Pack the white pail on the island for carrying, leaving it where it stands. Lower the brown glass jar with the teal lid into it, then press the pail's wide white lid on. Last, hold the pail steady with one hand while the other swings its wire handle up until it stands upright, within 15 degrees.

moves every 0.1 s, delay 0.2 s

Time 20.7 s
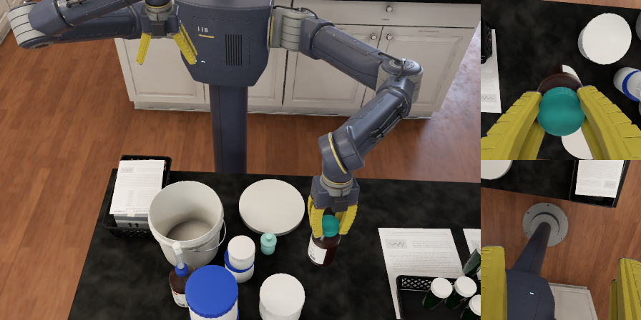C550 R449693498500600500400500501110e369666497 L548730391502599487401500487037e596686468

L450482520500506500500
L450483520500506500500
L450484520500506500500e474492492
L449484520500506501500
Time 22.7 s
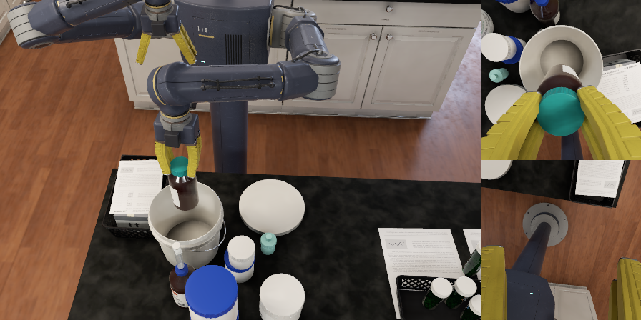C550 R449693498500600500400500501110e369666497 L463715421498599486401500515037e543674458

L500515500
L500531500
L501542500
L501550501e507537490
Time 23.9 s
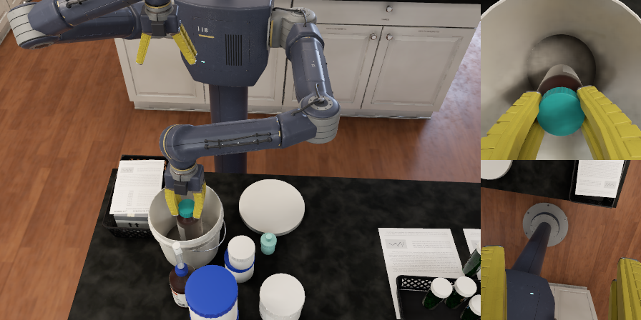C550 R449693498500600500400500501110e369666498 L463762421498599486401500515037e547705452

L500504500e501505500
Le501500500
hold
hold
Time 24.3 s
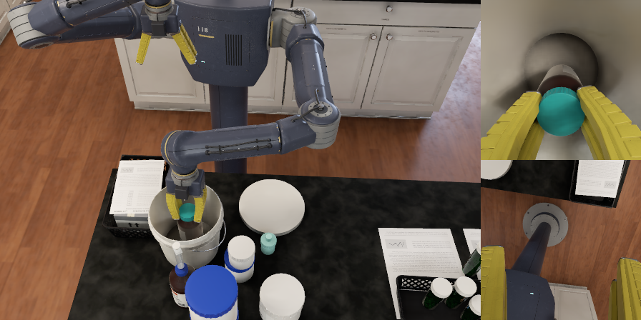C550 R449693498500600500400500501110e369666497 L463764421498599486401500515037e547708451

L500501500500500500532
hold
hold
hold
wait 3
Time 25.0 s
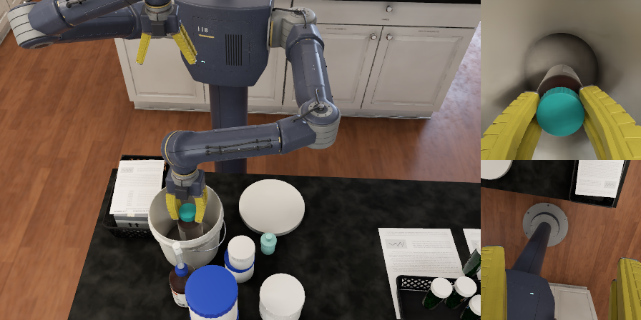C550 R449693498500600500400500501110e369666498 L463764421498599487401500515055e547708451

hold
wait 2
L500496501
L500491502
L501484503
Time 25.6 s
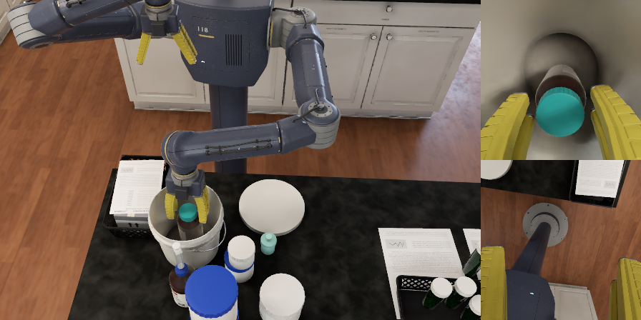C550 R449693498500600500400500501110e369666497 L463764421498599486401500515067e547708451

L502478503
L506472505
L511471507500500500493
R502503498 L520474508
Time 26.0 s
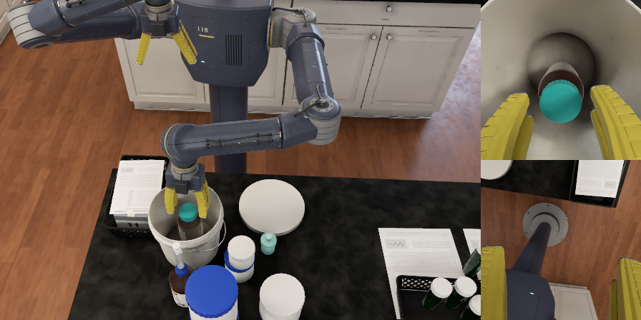C550 R449693498500600500400500501110e369666497 L463757422498599486401500515067e549701452

R503508496499500500460 L529480508500500500500
R506515492499501500460 L539488508499500500500
R509522488499501500460 L547494509e547499508
R513530483498502500500 L552498509e550503510
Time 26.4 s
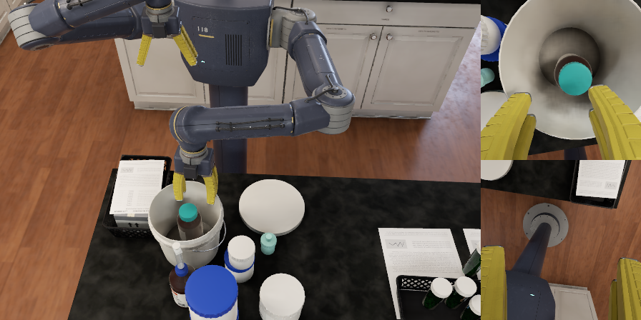C550 R450695497500600499400500501110e370667497 L471747425498599486401500515061e556696453

R516537479497502500500 L553500509500500500500
R517542477497502500460 L553500510
R518544476497502500464e515529481 L554501510
R519544475497502500500e515530481 L554503509500500499500
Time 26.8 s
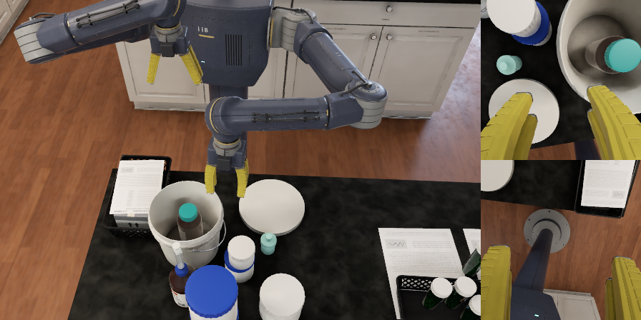C550 R455707490500600497400500504096e373675491 L492746429497599484401500515061e578696458

R519544475496502500500e515529483 L552505509
R518544475496503500500e515528485 L551509509500500500500
R518545475496502500500e515529486 L549514508500500500500
R518545474497502500500e515529488 L547521508
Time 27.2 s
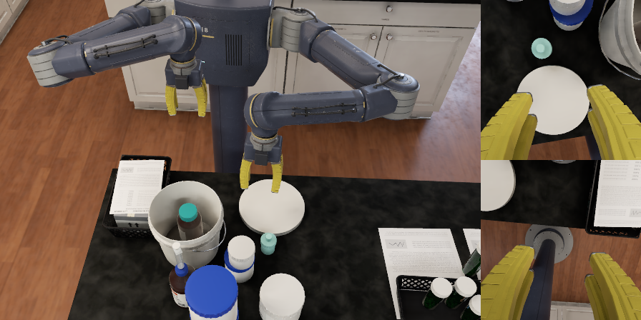C550 R463726480499600493400500507060e379687483 L515747434497599483401500515061e599697467

R518545475497502500500e516529489 L546525509
R519544475496503500500e517528490 L545529508
R519544475496502500500e517529491 L545530508
R517545476496502500500e516530492 L543531508
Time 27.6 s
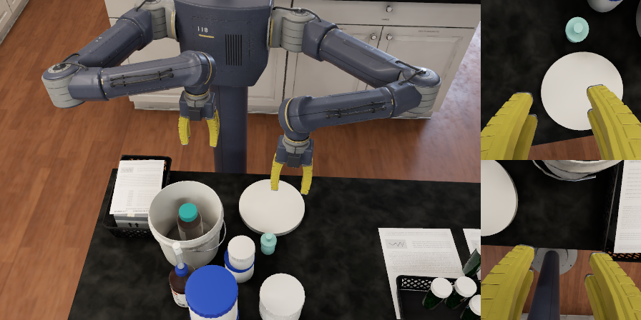C550 R472747468498599489401499511060e388702476 L537756438497598483401500515061e621705482

R515546478497502500500e514531494 L542531507
R513546483497502500500e512531496 L536533507
R509544487e509530498 L530534506
R505538491e505527500 L521530504
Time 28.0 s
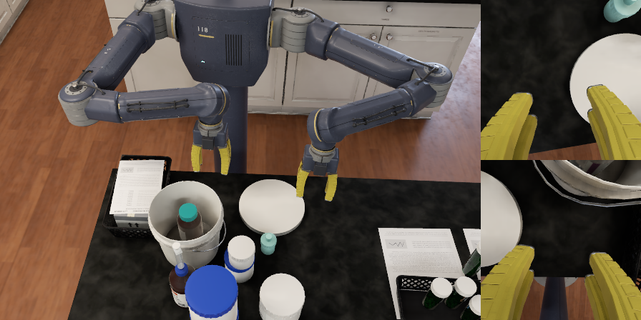C550 R478764459497599485401499513060e394712474 L553768441497599483401500515061e631710492

R503532495 L514525502
R501523498499500499500 L507519501
R500514499 L503514501
R500507500
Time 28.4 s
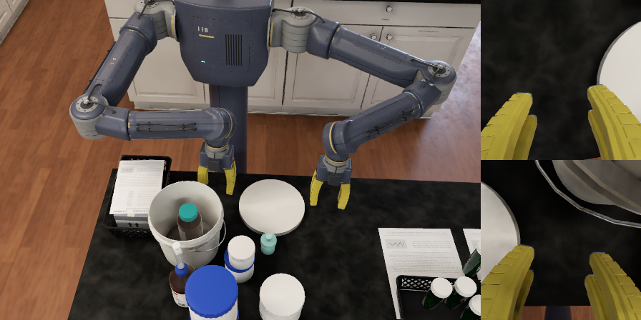C550 R481781455497599484401499514060e397723473 L563781442497599483401500515061e637715500

R500502500 L500502500
hold
hold
hold
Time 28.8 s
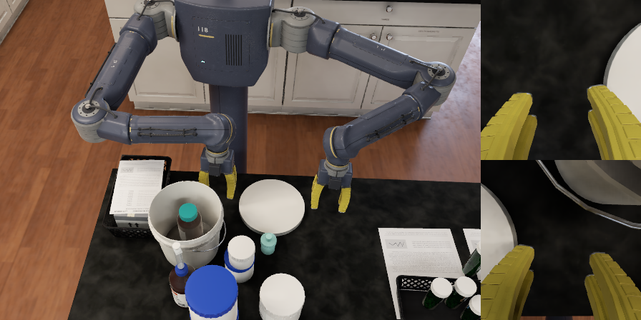C550 R481785455498599483401500514060e397726474 L564785443497599483401500515061e637717501

R501505500 L499505500
R502511500 L499510501
R503518500 L499518501
R504521500 L498521501
R507518500 L495519501
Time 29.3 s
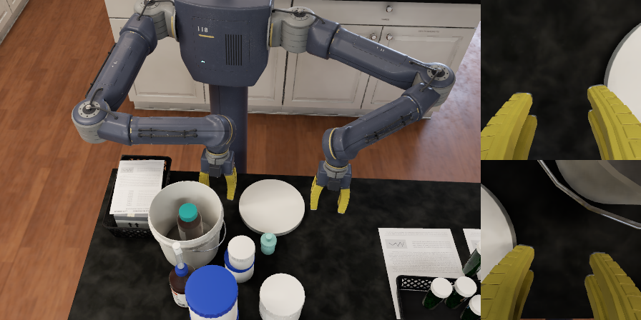C550 R481787455498599483401500514060e397727474 L564787443497599483401500515061e637718500

R509512500 L492513501
R510506499 L491507502
R509502498e509505499 L491502502
R507500498 L493500501
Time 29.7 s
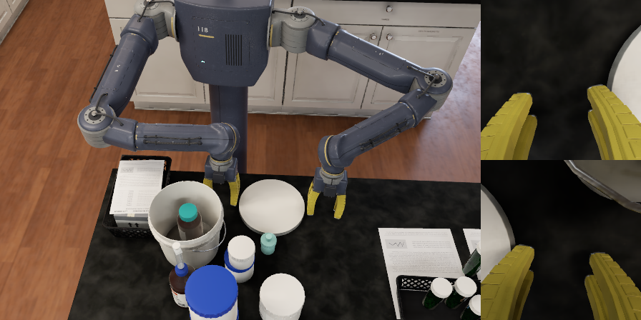C550 R485794455498599483401500515060e401732474 L561795443497599483401500515061e635721498

R506501499 L493500501
hold
hold
hold
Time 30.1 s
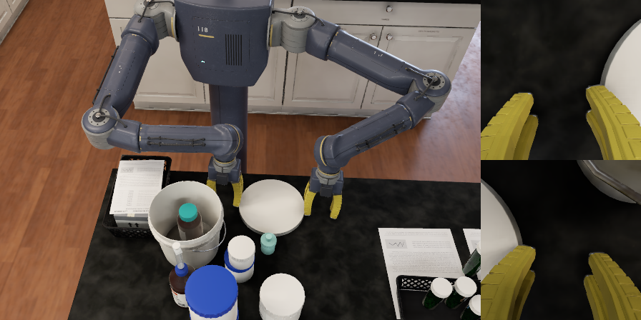C550 R486794454498599483401500515058e402733474 L560795444498599483401500515058e634721497

R505499500 L496499501
R504496500 L496495501
R504489500 L495488500
R503480499 L494480499
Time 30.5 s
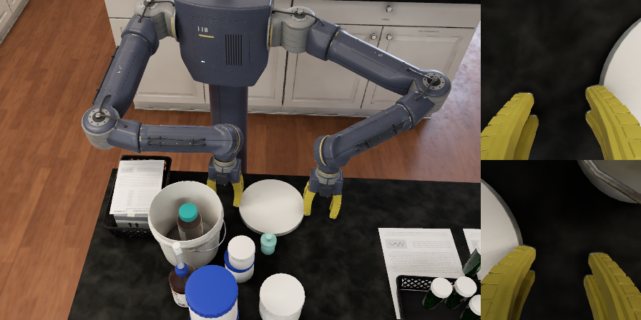C550 R486794454497599483401500515058e402732473 L560794444498599483401500515057e634721497

R502471498 L493472499
R501464498e499477497 L492465499
R499457498e498473498 L491457498
R498452497e498469498 L490453497
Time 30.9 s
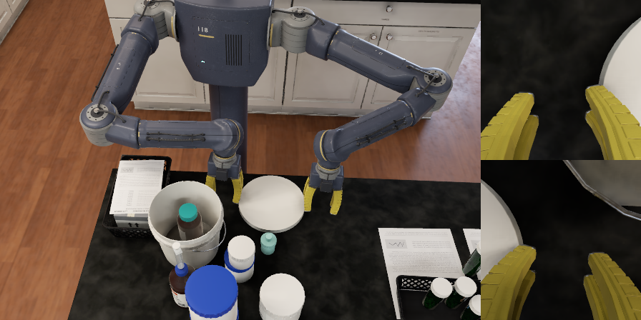C550 R486787454497599483401500515058e402727473 L559787443498599483401500515057e634718497

R498450497e498466499 L489450497
R497449497e497464501 L489449497
R495451495e496466502 L487451496
R492455493e494469504 L484456494
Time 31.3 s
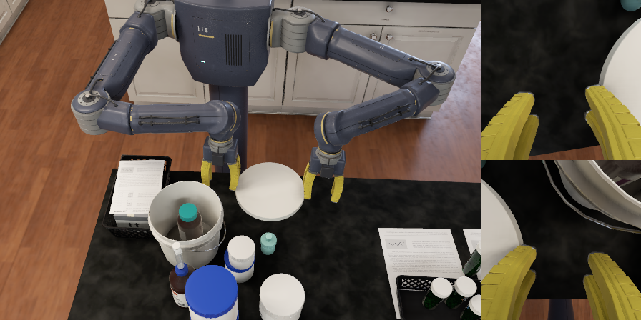C550 R483768453497599483401500515058e400714472 L557768442498598483401500515057e633710495

R487463491e489474505 L479463491
R481471488e484480507 L472470489
R473480484e478487509 L465480485
R467487481e474492511 L459488481
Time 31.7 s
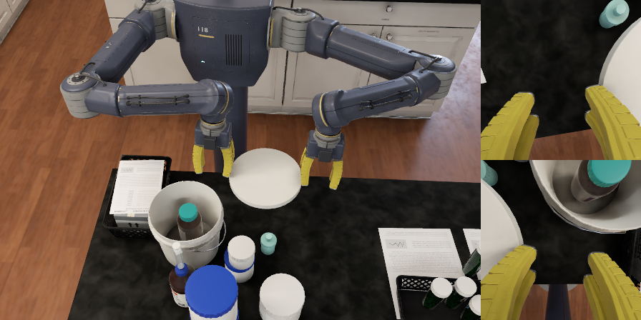C550 R477749450497599483401500515058e393699475 L550749439498599483401500515057e626700488

R462494479e471497512 L455494479
R460497477e471500513 L452497478
R458499476e472500513 L450499477
R458499477e474500513 L450499477499500501500
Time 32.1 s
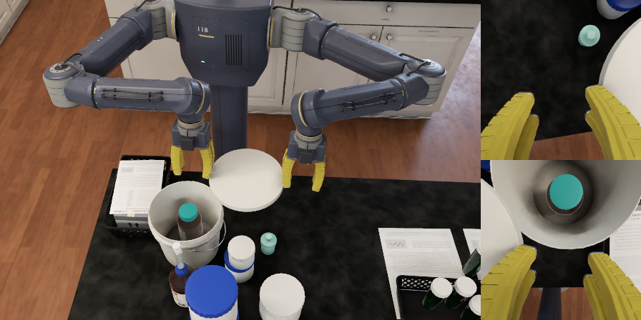C550 R464745443497599483401500515058e384697479 L537745432498599484401501515057e615697478

R459500477e476501513 L451499478
R460500478e479501512 L452500478
R463501479e482502511 L455502479
R468503482499500500500 L460503482
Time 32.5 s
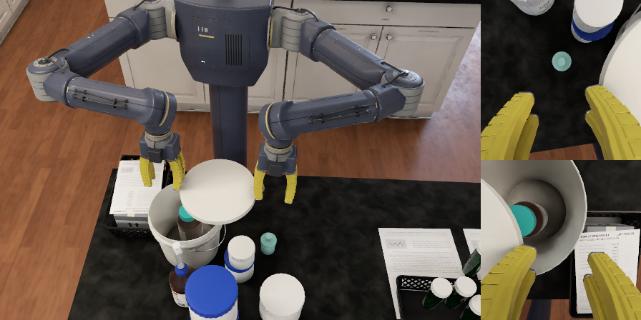C550 R445745433497599484401500515058e372698484 L518744422498599483401501515057e598696466

R475504485 L467504486
R482504489 L474504490
R490503493 L482503494
R496503496 L488502497
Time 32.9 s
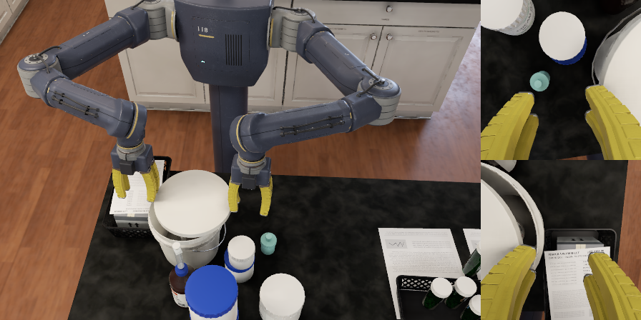C550 R430746425497599483401500516058e365699489 L503746414498599483401501515057e582696459

L492501499
hold
L496500501
hold
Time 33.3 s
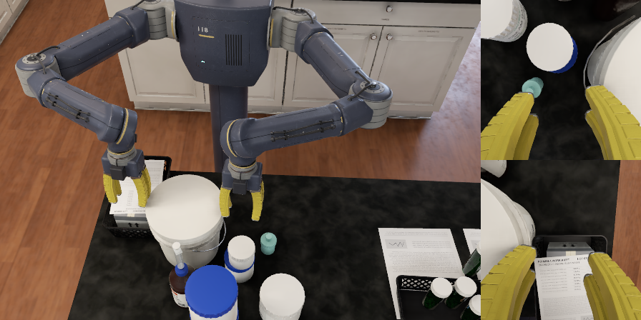C550 R426747422497598483401500516058e364699490 L499747412498599483401501515057e578697458

hold
R504501501 L496500501
R504502501 L495502502
R504505501 L495505502
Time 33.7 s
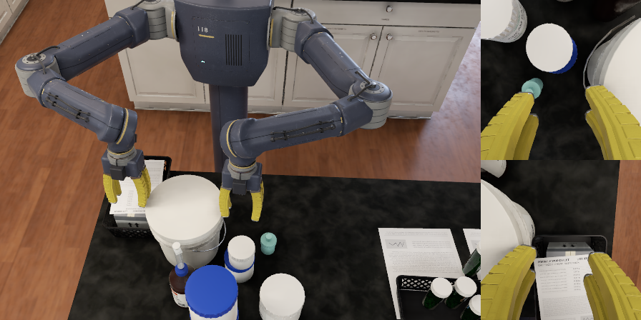C550 R426748423497598483401499516058e364699490 L499748412498598483401501515057e578697458

R504508501 L495508501
R504509501 L496509501
R504508500 L496508501
R504505500 L496505501
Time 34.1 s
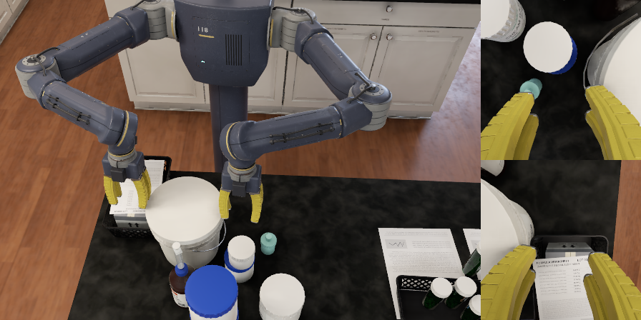C550 R425750423497598483401499516058e363701490 L499750412498598483401501515057e578698458

R504503500 L496503501
hold
hold
R498502501 L503501500
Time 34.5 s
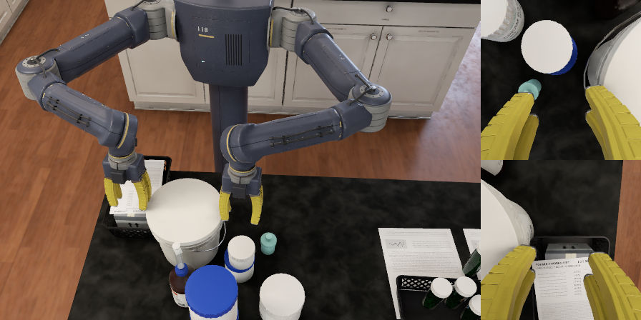C550 R425752423497598483401500516058e363702490 L499752412498598483401500515057e579699457

R493499501 L510498498
R492490501 L510490498
R496481501 L505481499
R506482498 L494482500
